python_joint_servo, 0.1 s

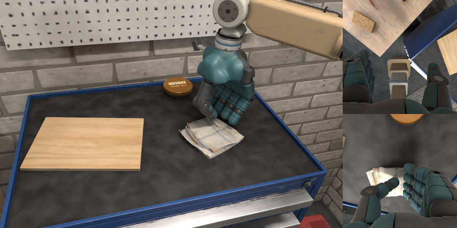R joints 7 63 87 64 -95 115, 415 -587 1008, 0 2 -100, -42 -91 -2, 11, tips 0 -15 176, 43 21 182, 14 21 182, -14 21 182, -43 21 182. L joints 73 -7 42 9 -109 117, 653 -25 1134, 0 0 -100, 0 -100 0, 156, tips 0 97 180, 43 -93 183, 14 -93 183, -14 -93 183, -43 -93 183. Torso joints 674. Camera 230 3 1456, 38 -70 -61, -87 -50 4
right.servo_j([0.115, 1.108, 1.523, 1.122, -1.655, 2.001])
right.gripper.move(0.011)
right.move_thumb(0.000, -0.015, 0.176)
right.move_index(0.043, 0.021, 0.182)
right.move_middle(0.014, 0.021, 0.182)
right.move_ring(-0.014, 0.021, 0.182)
right.move_little(-0.043, 0.021, 0.182)
left.servo_j([1.275, -0.123, 0.727, 0.165, -1.899, 2.037])
left.gripper.move(0.156)
left.move_thumb(0.000, 0.097, 0.180)
left.move_index(0.043, -0.093, 0.183)
left.move_middle(0.014, -0.093, 0.183)
left.move_ring(-0.014, -0.093, 0.183)
left.move_little(-0.043, -0.093, 0.183)
torso.move(0.674)

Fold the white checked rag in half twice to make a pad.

right.servo_j([0.117, 1.107, 1.523, 1.121, -1.656, 2.001])
right.gripper.move(0.024)
right.move_thumb(0.000, -0.027, 0.180)
right.move_index(0.043, 0.024, 0.183)
right.move_middle(0.014, 0.024, 0.183)
right.move_ring(-0.014, 0.024, 0.183)
right.move_little(-0.043, 0.024, 0.183)
left.servo_j([1.276, -0.122, 0.723, 0.166, -1.896, 2.036])
